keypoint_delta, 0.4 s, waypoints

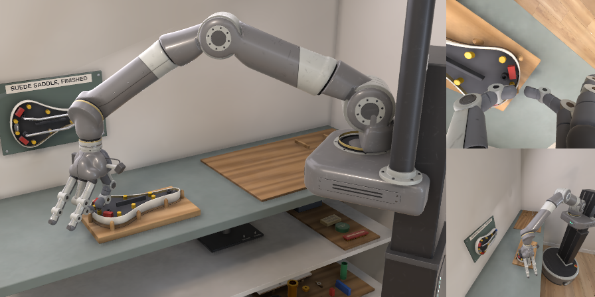R -353 733 1403, -2 100 -4, -48 -5 -88, 12, tips 0 -19 158, 30 123 158, 0 16 160, -30 125 157. Base. Camera 803, 0 37 93, 100 1 0

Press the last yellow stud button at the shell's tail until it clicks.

R501523503502500502498499494t500500500i500501499m500500500r500500500 B500500500
